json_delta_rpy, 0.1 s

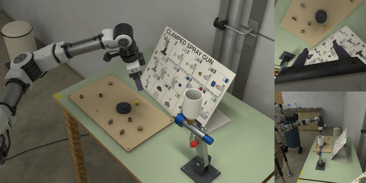R 829 -124 201, 26 -8 -96, 72 68 13, 84. Base. Camera -36 -702 1030, 63 42 -65, 55 -83 -1

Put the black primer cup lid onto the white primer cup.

{"arm": {"position": {"x": 1.1, "y": 16.0, "z": -22.5}, "rotation": {"roll": 0.1, "pitch": 3.0, "yaw": 5.8}}}
